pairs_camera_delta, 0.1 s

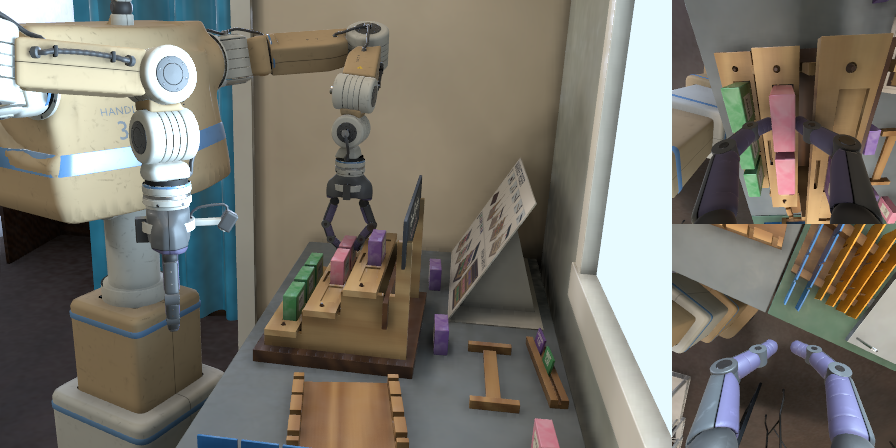R -213 119 936, -1 97 26, 23 25 -94, 14, tips 0 -16 146, 0 15 147. L 25 40 1471, -2 95 30, 98 8 -17, 20, tips 0 18 145, 0 -18 146. Base. Camera 638, 2 -95 -30

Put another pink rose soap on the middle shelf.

R: position x=+0 y=+0 z=+0 grip=-1 thumb thumb_x=+0 thumb_y=+0 thumb_z=+1 index index_x=+0 index_y=+0 index_z=+0 | L: position x=+0 y=+1 z=+0 rotation rx=-0.1 ry=+0.0 rz=-0.2 grip=-4 thumb thumb_x=+0 thumb_y=+0 thumb_z=+0 index index_x=+0 index_y=-1 index_z=+0 | base forward=+0 left=+0 turn_left=+0.0
